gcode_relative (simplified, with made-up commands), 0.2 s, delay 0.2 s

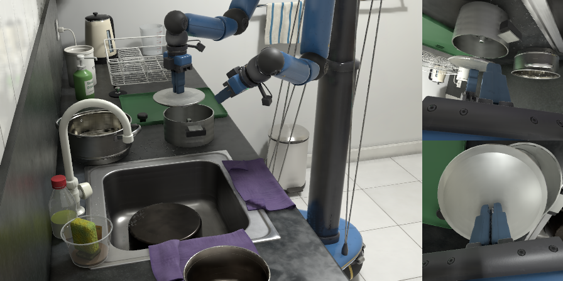R 528 125 1060, 0 1 -100, -46 89 1, 7. L 432 308 1085, 49 -59 -64, 76 65 0, 0. Base. Camera 806 1721 1630, -21 -88 -43, -97 24 -1

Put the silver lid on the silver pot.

T1 G91 G1 X-5.6 Y11.1 Z-1.3 A0.0 B0.0 C0.0 S0.1
T2 G91 G1 X0.0 Y0.0 Z0.0 A0.0 B0.0 C0.0 S0.2
